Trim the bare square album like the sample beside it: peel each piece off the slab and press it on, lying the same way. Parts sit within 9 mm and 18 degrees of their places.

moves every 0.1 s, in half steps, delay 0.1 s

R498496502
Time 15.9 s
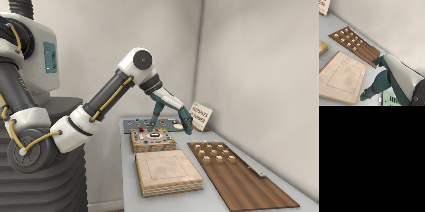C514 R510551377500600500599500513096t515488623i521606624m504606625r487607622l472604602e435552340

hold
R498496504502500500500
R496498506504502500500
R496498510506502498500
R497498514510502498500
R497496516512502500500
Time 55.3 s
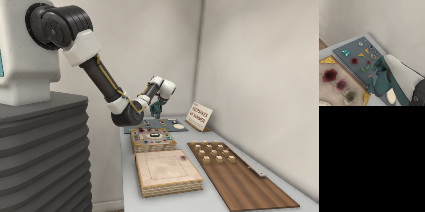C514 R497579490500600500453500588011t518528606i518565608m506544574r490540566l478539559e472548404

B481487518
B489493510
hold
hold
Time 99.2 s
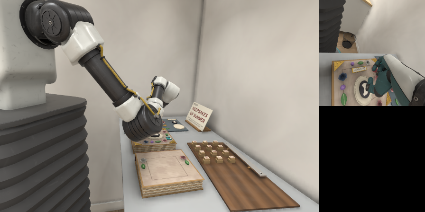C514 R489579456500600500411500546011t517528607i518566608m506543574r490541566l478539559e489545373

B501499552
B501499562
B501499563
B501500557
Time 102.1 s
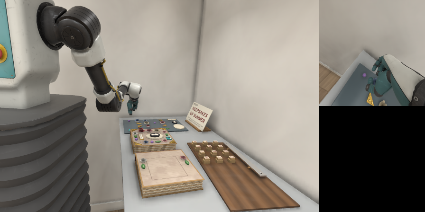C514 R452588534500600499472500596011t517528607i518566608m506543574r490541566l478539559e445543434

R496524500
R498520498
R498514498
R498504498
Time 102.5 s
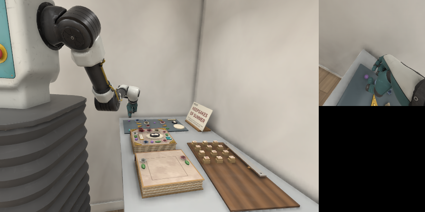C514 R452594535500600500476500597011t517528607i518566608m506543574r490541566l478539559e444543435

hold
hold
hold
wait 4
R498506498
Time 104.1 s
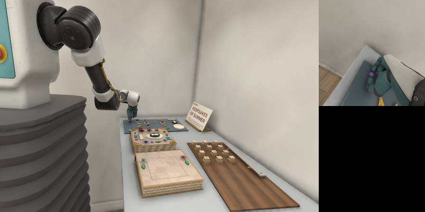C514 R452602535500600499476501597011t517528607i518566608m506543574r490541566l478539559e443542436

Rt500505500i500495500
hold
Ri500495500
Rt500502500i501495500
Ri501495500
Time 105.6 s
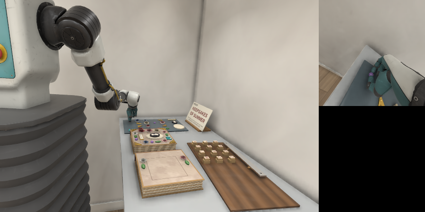C514 R452602535500600499476501597003t518533606i518558608m506543569r490541561l479540555e443542436

R498492498r500501499
R498488498
R498484498
R498474498
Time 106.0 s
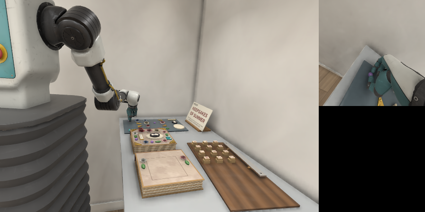C514 R452600535500600499476501597002t518533606i518558608m506544567r490542560l479540554e443542435

R498458498t500503499m500500501
R506444492500502500500
R517442481500508500500
R536446459500516500500
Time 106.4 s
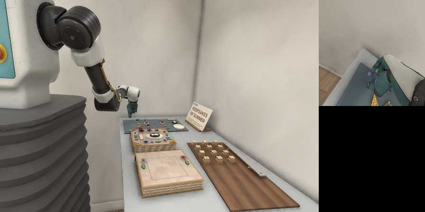C514 R453593534500600499477501597002t517534607i518558608m506544568r490542560l479540554e444543434

R555450434500524500500
R564456409500530500500i501496498
R562466395500532500500t501504498m500500499r500500499
R555476384500534500500i501495498m500500498l500500499
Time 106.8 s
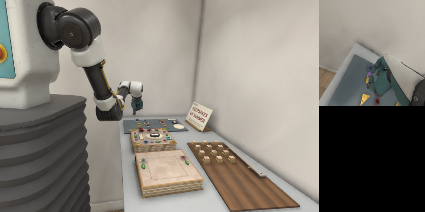C514 R464583521500600500494500600002t517534607i518558608m506544568r490542560l479540554e449550423

R547482376500534500500t501505497m500500497r500501498l500501498
R535488371500534500500t500506497i501494497m500500497r500501498
R527490365498532500500r500501498l500501498
R519492361498532500500m500501498r499501498
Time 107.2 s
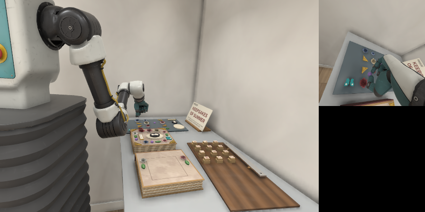C514 R473580496500600501517499598002t518534606i518557608m506544565r490542558l478541552e458558400

R512492359498530500500
R506492360500528500500
R501492364498524500500
R497494386498520500500
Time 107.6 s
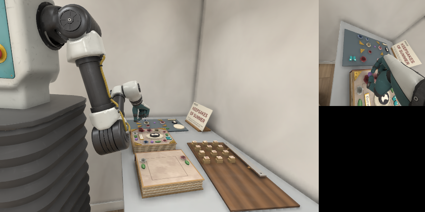C514 R475579468500600501537499593003t517534606i518557608m506545563r489543556l478542551e465558372

R497496416498514500500
R496498454498508500500
R497500484t501505497i501495497r500500499
Rt500503498i500496498r501500500
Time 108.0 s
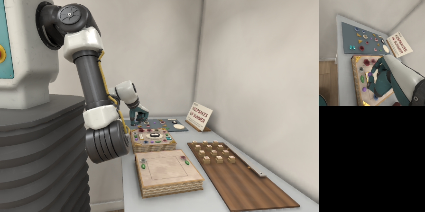C514 R475578452500600500545500589003t517534606i518557608m506545563r489543556l478542551e468552354

Ri500497499m500499502r500499501l501499501
Rt500502499m500499503r500499503l501499502
Ri501497498m500499503l501499503
Rm500500502
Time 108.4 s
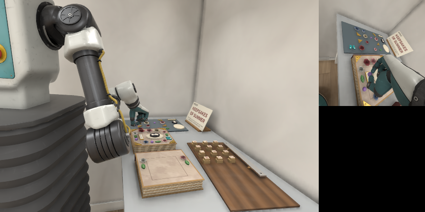C514 R475578452500600500545500589002t517534606i518558609m506544565r490542558l479541553e468552353

R496498502
R496500504
hold
hold
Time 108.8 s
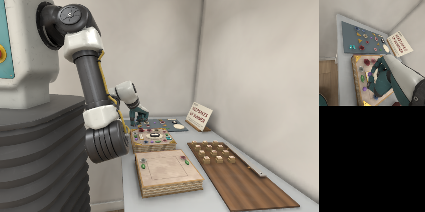C514 R475579452500600500545500589002t517534607i519558608m506544567r490542559l479540554e468553354

hold
B499500500
B493498497
R496498502 B480496492
B466493486
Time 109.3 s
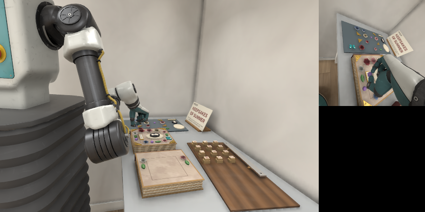C514 R476579451500600499545500589002t517534607i519558608m506544567r490542559l479540554e468553353

R500494488502500500500 B454491482
R499494486 B447489479
B446488479
B449489480
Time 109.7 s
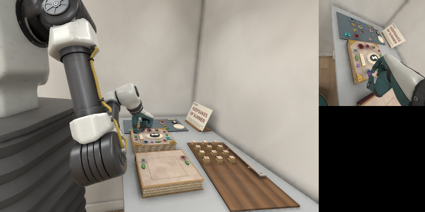C514 R484579422500600500551500586002t517534607i519558608m506544567r490542559l479540554e470552325

B457491483
B468494487
B482496493
hold
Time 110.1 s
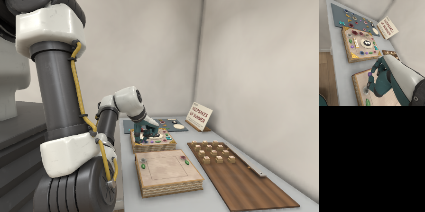C514 R488578405500600501554499584002t517534607i519558608m506544567r490542559l479540554e470553311

hold
hold
hold
hold
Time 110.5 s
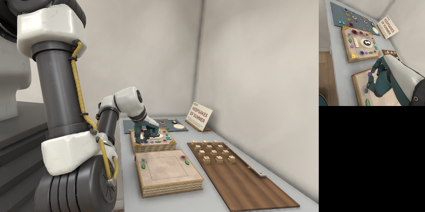C514 R488579407500600500554500584002t518534607i519558608m506544567r490542559l479540554e470553309

hold
hold
hold
hold
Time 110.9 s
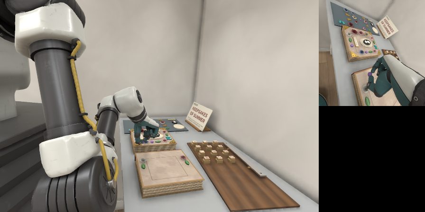C514 R488579405500600500554500584002t517534607i519558608m506544567r490542559l479540554e471553308

R500502492500504500500
R503504474500508500500
R506510448500512500500
R509514430500516500500
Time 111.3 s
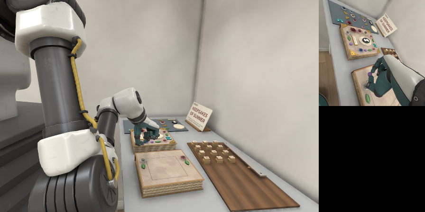C514 R489580402500600500557500582002t518534607i519558608m506544567r490542559l479540554e472551305

R511518422500520500500
R511516424498520500500
R511514433498518500500
R510514444500514500500
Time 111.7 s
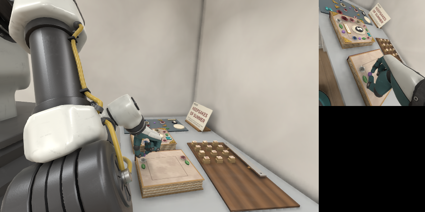C514 R492583386500600500567500574002t517534607i519558608m506544567r490542559l479540554e480537289

R504514460500510500500
R501514476498508500500
R498512490
R496510498
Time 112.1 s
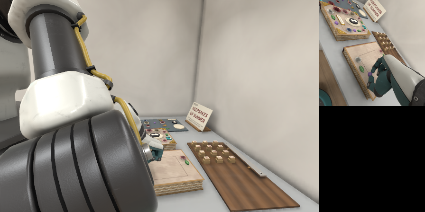C514 R493586378500600500572501569002t517534607i519558608m506544567r490542559l479540554e485526282

R496506502500500498500
R498504504
R498502504
hold
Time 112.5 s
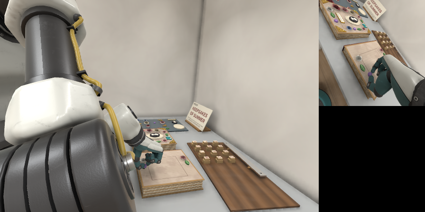C514 R493588378500600500572500569002t517534607i519558608m506544567r490542559l479540554e482528282

hold
hold
R498502500500498500500
R500506496
R502508492
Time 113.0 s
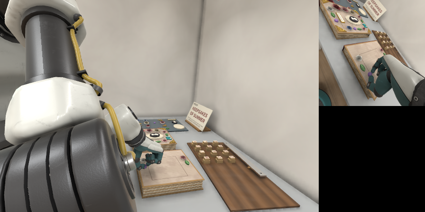C514 R493588378500600500572500570002t517534607i519558608m506544567r490542559l479540554e482528282

R502510494500498502500
R500512498
R496514502500500500500
R496512502
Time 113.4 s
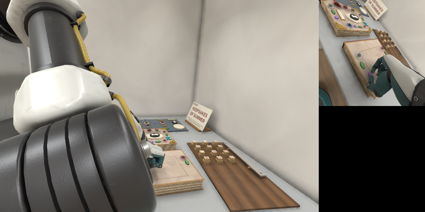C514 R494591376499600500571501570002t517534607i519558608m506544567r490542559l479540554e485525281

R496508502i500498499m500500501r500500501
Rt500501500i500499500r500500501
Rt500499500i500501500m500500499r500500499
R498500502t500496501i500503500m500500499r500500499
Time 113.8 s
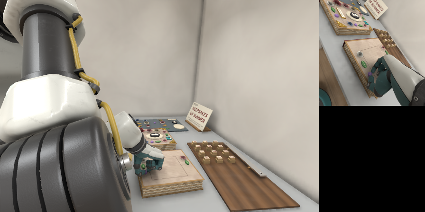C514 R494593376500600500571500570002t517534607i519558609m506544567r490542560l479540554e481527280

Rt500494502i500506500
Rt500496500i499506500m500499504r500500502l500500502
Rt500499499m500500505r500500503
Ri499502499m500500506r500501503
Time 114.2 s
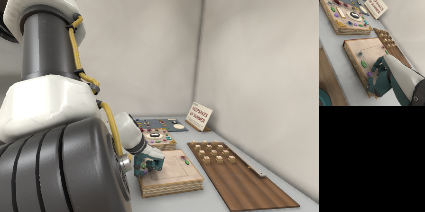C514 R494593376500600500571500570010t517529607i518563608m507544568r490542560l479540555e481527280

R498496504m500500504r500500502l500500502
R498488504r500500502
R496478502m500500502l500500502
R496468502
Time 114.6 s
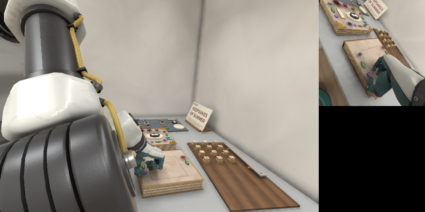C514 R494591376500600500571500570010t518529606i518565608m507543573r490542564l478540558e483526281

R498464502r500499501
R498476504l500499501
R496490504r500499501
Rr500499501l501499501
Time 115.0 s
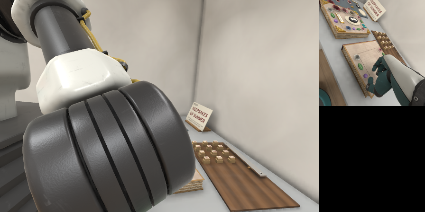C514 R494586376500600500571500570010t518529606i518565608m507544574r490541565l478540559e491520282

hold
R496498502
hold
hold
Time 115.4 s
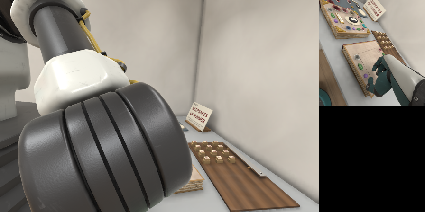C514 R494586376500600500571500570010t518529606i518565608m507544574r490540566l479539560e491520282

R496498504500504500500t500505500i501495500
R494498504500508500500
R490498506500516500500
R490498506500522498500i500495500
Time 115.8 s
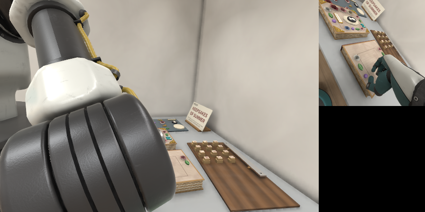C514 R494586376500600500575500566003t518534606i518560608m507544574r490540566l479539560e484526281

R488498508500520498500t500501500i500495500
R492498506500516500500t500497500i500495500
R496498504t500496500i501495500
Ri501495500
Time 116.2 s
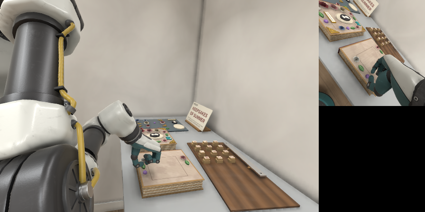C514 R492586377500600500582500557001t518533606i519556608m507544574r490540566l479539560e471535282

R498498502t500501499i500499499
Rt500506498i500498498m500500498r500500499l500500498
Rt500505500i500499500m499500500r500500501l500500501
Rt500504501i500498501l500500501
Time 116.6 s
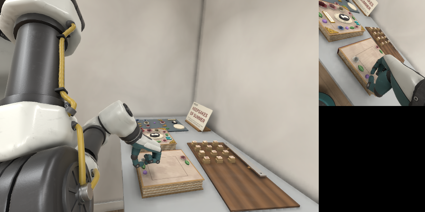C514 R492586377500600500582500557000t518535605i519552607m507544573r490540565l479539559e471535282

R498504502t500503501m500500501r500500501l500500501
R502520500498500498500t500504500
R504530498t500504500
R502522500t500505500
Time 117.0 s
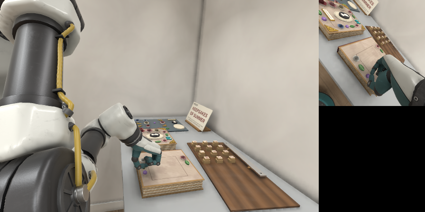C514 R493589377500600500582500557000t517538606i519551608m506543574r490540566l479539560e470536283

Rt500500499i500498499
R498506502t501502498i501497498m500500498r500500498l500500498
R496508502m500500497r500500497l501500497
R496510502t500503499m500500497r500500497
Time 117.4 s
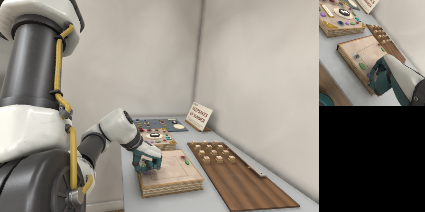C514 R493592377500600500582500557000t518539606i519551608m507544573r490540565l478539559e469536283

R498508502m500500497r500500497l501501498
Rt500505498i500496498m500500497r500500497l500501498
Rt501505498i501495498m500500497r500500497l500500498
Ri501495498m500500497r500500497l500500498
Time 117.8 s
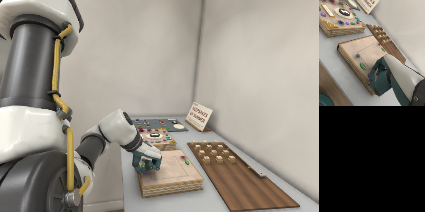C514 R493592377501600500582499557000t517540605i519551606m507544569r490540561l479540556e468537283

R498506500m500500497r500500497l500501498
Rm500500497l500501498
R498502500m500500497r500501498l500501498
R498494500
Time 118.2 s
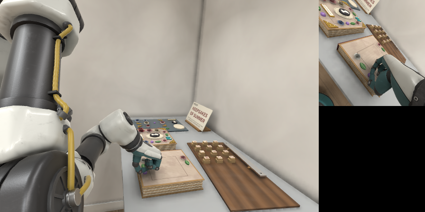C514 R493592377501600500582500557000t518540605i520550606m507544565r490540558l478541553e468537283

R498484512t500501499i499498499m500501500r500501500
R501470528t500492501i499510501m500500505r500500502l500500502
R508472560500496500500t498483501i498518501m500500509r500499506l501498506
R514482590500492500500t498482502i497520501l500499504
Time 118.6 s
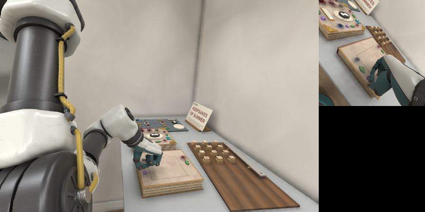C514 R494589380500600500582500557000t517536606i519555607m507544567r490541559l478541553e470538285

R519492615500488500500t499487501i497516500m500500506
R519496627500486500500t500493501r500500502l500500502
R517498631500484498500t500497499r500500502l501499503
R515498633500482498500t500498499
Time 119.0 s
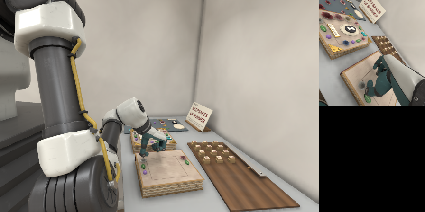C514 R498588403500600500577500564024t516520608i516574608m507544575r490540564l478540558e472551305

R513496636500478500500r500500502
R509496636500476500500
R503496636500476500500
R497496636502476500500
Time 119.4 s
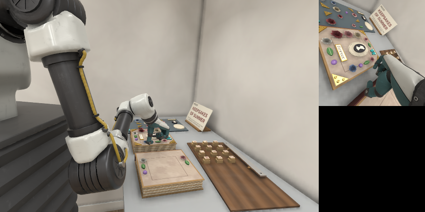C514 R501588430500600499566501575025t516519606i516575608m507544575r491540566l479539560e469559333

R489496637502474500500
R483498635502472500500
R473498633502470498500
R463498630502470498500
